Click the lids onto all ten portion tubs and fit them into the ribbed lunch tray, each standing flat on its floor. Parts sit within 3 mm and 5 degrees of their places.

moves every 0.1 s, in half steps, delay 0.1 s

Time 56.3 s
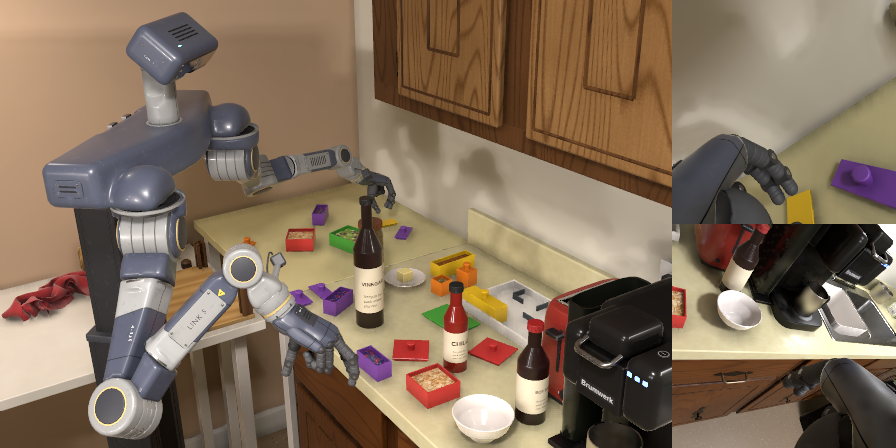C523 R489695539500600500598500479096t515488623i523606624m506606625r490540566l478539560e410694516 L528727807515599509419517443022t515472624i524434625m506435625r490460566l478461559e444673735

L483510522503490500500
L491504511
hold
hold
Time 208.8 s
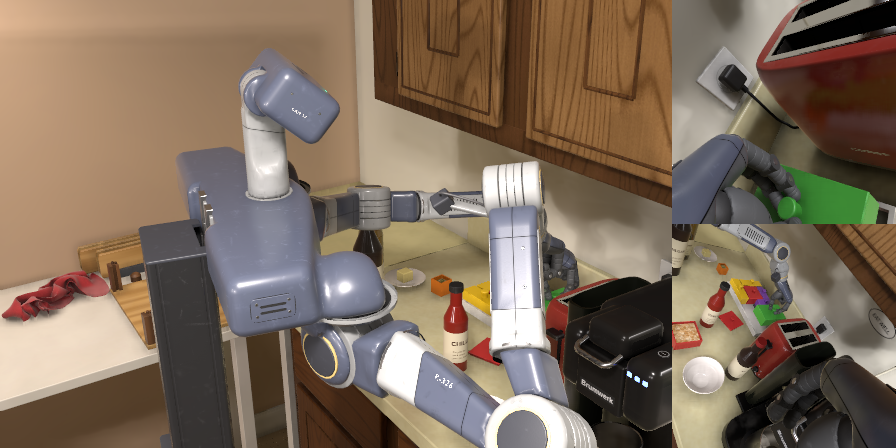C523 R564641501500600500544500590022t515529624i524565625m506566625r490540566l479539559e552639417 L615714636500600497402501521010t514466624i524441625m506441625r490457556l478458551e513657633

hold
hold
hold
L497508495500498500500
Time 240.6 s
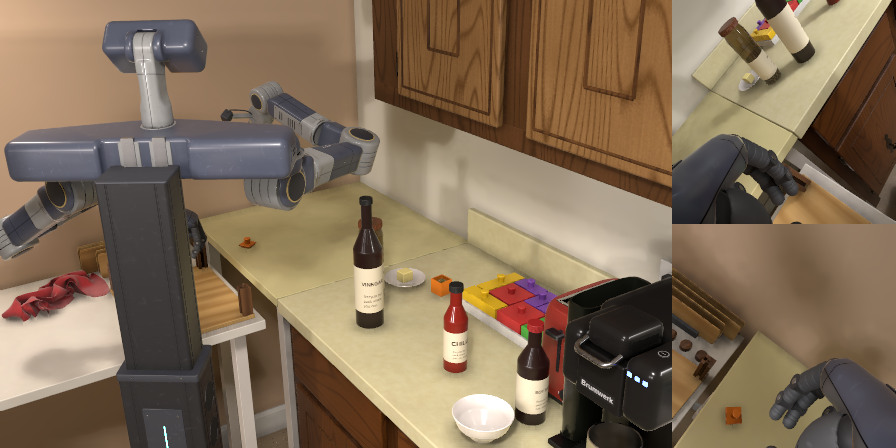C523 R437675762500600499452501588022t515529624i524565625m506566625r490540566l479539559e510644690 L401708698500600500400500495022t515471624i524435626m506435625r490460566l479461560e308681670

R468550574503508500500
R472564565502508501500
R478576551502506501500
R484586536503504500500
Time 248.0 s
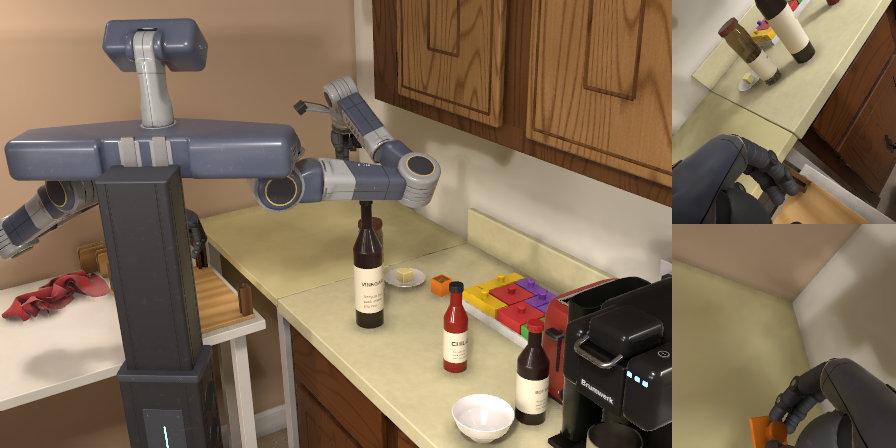C523 R502666728500600499508501600012t515534624i524562625m506560625r490543556l478542551e540649643 L401708698500600500400500495022t515471624i524435626m506435625r490460566l479461560e308681669

R571560464498506499500e495550432
R570564466498506499500e489550436
R569568467e484548439
R567570469500504500500e480546444
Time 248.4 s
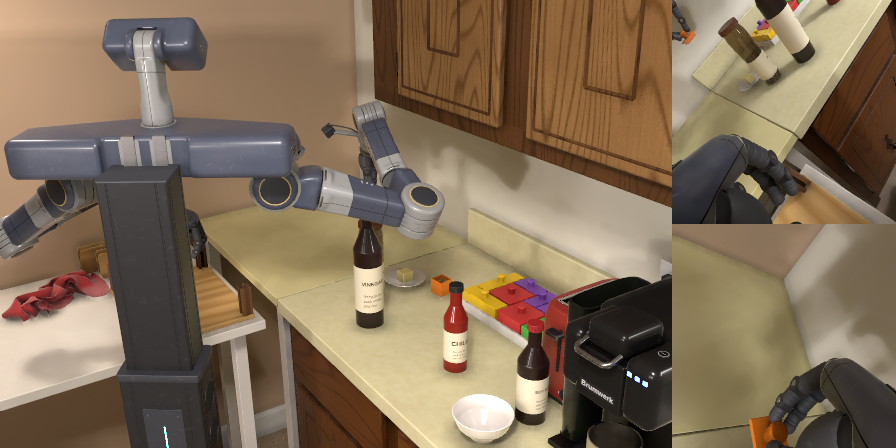C523 R519679720500600499512501599012t514534624i524562625m506561625r490543556l478542551e539660627 L401708698500600500400500495022t515471624i524435626m506435625r490460566l479461560e308680669

R566570468e477544449
R567568466t501508498m501496499e476540453
R568564465t501507499i499495499m501497499e475534457
R568564465498498499500t501509498m500496498e476530466
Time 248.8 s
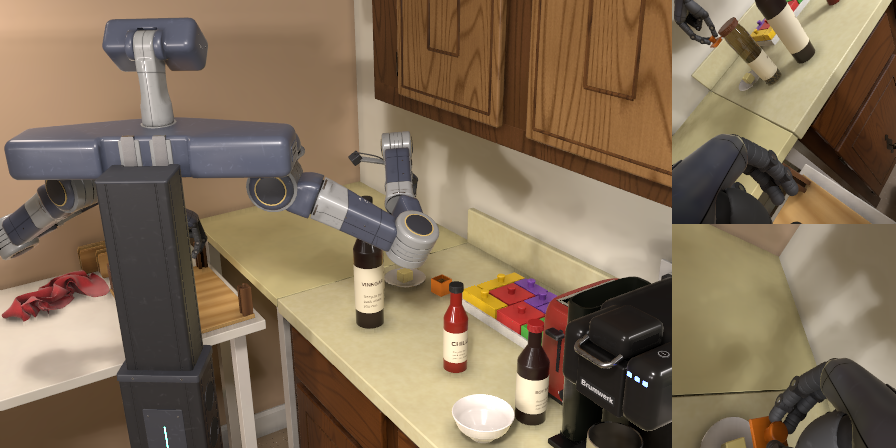C523 R534695713499600498514502599012t514534624i524562625m506561625r490543556l478542551e534670615 L401708698500600500400500495022t515471624i524435626m506435625r490460566l479461560e308680669

R568564465498494499500t501511497i499495498e478526473
R570562463501492498500i499494498e482522478
R564556464501494498500
R555548469500494500500
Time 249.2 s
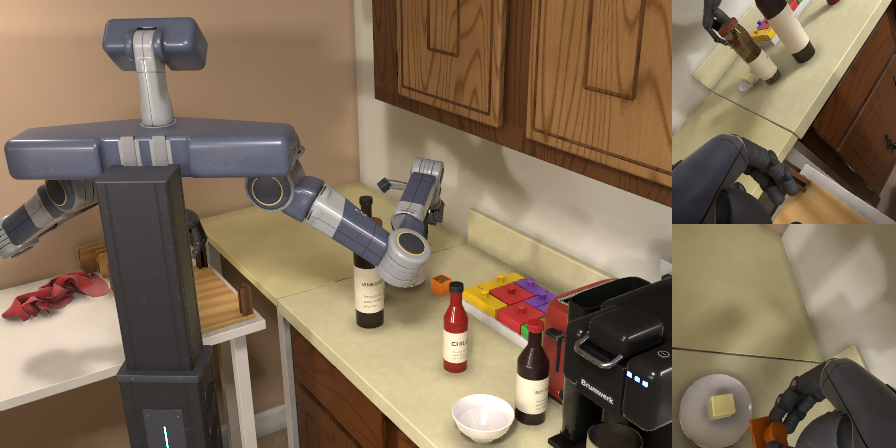C523 R550710706500600498510502599012t514534624i523562625m506561625r490543556l478542551e529676608 L401708698500600500400500495022t515471624i524435626m506435625r490460566l479461560e308680669

R538538477500494500500
R525528484
R512516491
R504504495
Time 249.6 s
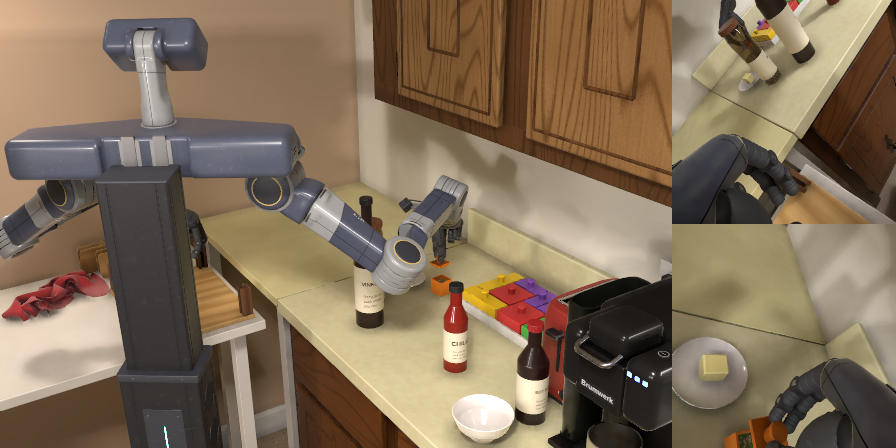C523 R560719701500600498506502600012t514534624i523562625m506561625r490543556l478542551e527679607 L401708698500600500400500495022t515471624i524435626m506435625r490460566l479461560e308680669

hold
hold
R498498499500498500500
hold
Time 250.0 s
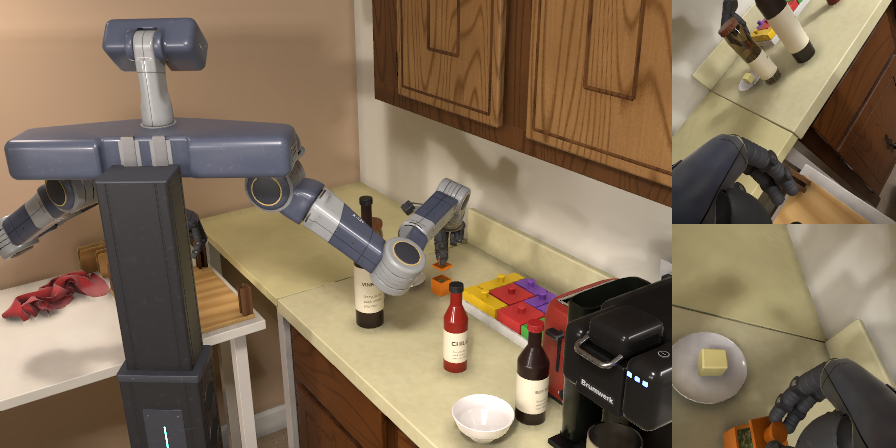C523 R561720700500600498507502600012t514534624i523562625m506561625r490543556l478542551e527679607 L401708698500600500400500495022t515471624i524435626m506435625r490460566l479461560e308680669

hold
R497512498503504500500
R497524498503508500500
R497526498502506501500
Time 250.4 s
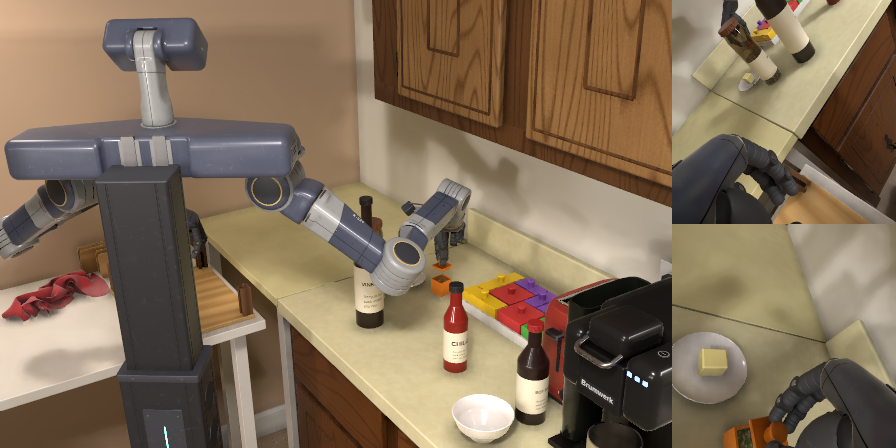C523 R561721700500600499507501600012t514534624i523562625m506561625r490543556l478542551e526680607 L401708698500600500400500495022t515471624i524435626m506435625r490460566l479461560e308680669

R497522498
R498516499e498502499
R498510499
R500506497
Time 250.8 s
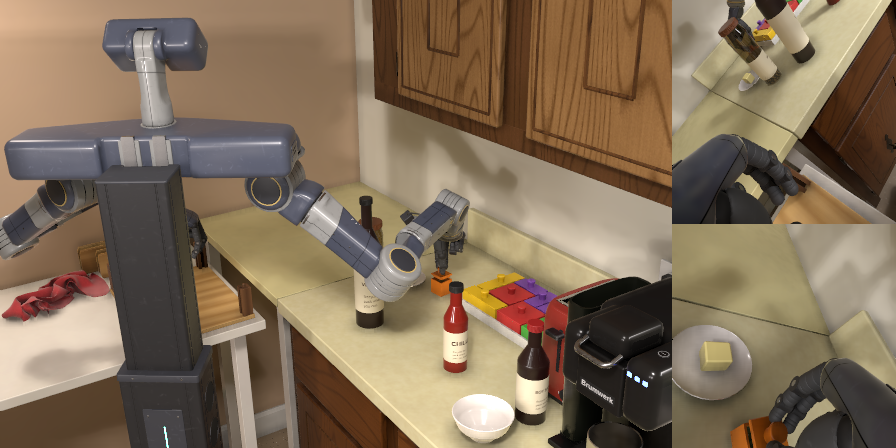C523 R560727700499600499509501600012t514534624i523562625m506561625r490543556l478542551e525682607 L401708698500600500400500495022t515471624i524435626m506435625r490460566l479461560e308680669

R497508498
R497508498
R498508499
hold
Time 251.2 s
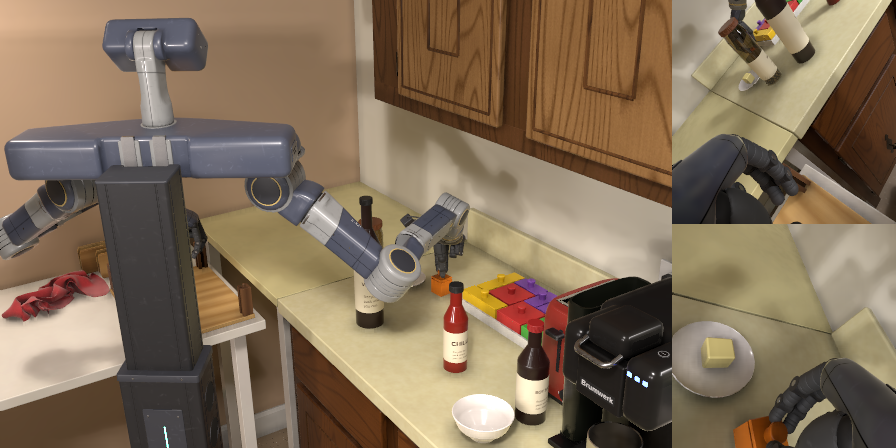C523 R561729700499600499510501600012t514534624i523562625m506561625r490543556l478542551e524683607 L401708698500600500400500495022t515471624i524435626m506435625r490460566l479461560e308680669

hold
Rt502511497
hold
R498502499
R498508499
R498516496
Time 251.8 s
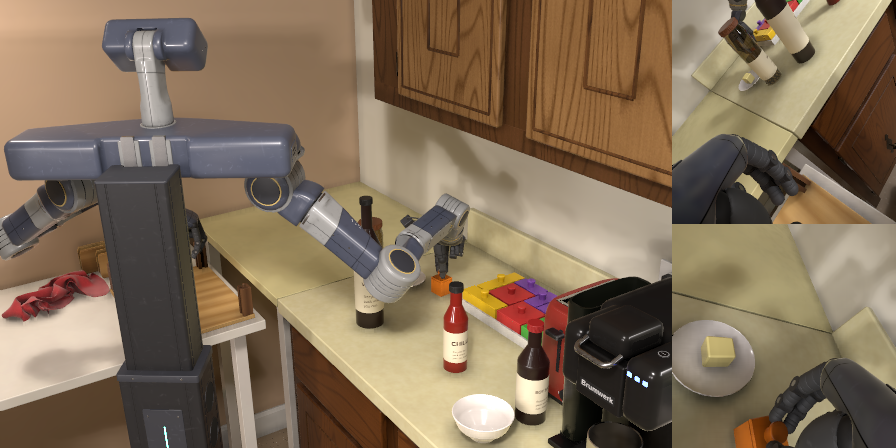C523 R561729700499600500509501600012t514534624i523561625m506560625r490543556l478542551e524683607 L401708698500600500400500495022t515471624i524435626m506435625r490460566l479461560e308680669

R498520496
R498518499
R498522499
R498522499
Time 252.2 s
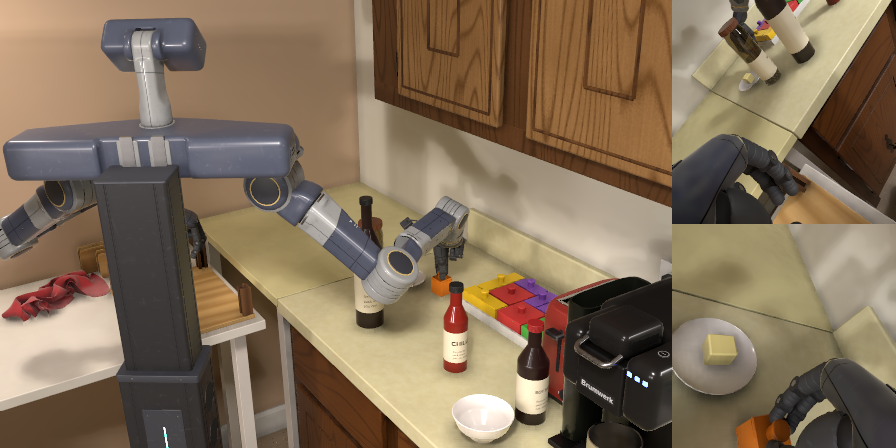C523 R561731700499600500510500600010t514535624i523561625m506559624r490543556l478542551e523684607 L401708697500600500400500495022t515471624i524435626m506435625r490460566l479461560e308680669

R498524499
R498522499
R498514499
R498506499
R498494499
